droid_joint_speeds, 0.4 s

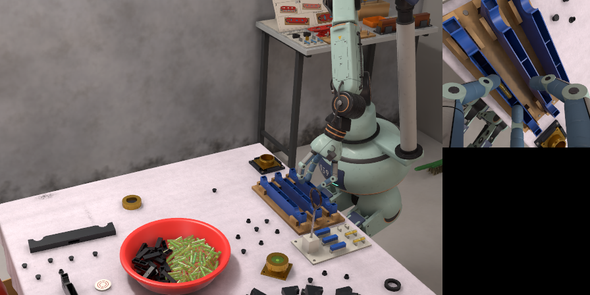R joints -51 4 132 -60 35 163, 317 250 70, 43 -3 -90, 39 -89 21, 48, tips 0 -33 147, 25 15 145, -29 19 147. Torso joints 85. Base. Camera 1342 1534 1068, -43 -76 -48, -87 48 1

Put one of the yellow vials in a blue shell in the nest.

[0.00, -0.01, -0.01, 0.03, 0.01, -0.04, 0.65, 0.000, 0.000, 0.000, 0.000, 0.000, 0.000, 0.000, 0.000, 0.000, 0.000, 0.000, 0.000, 0.000]
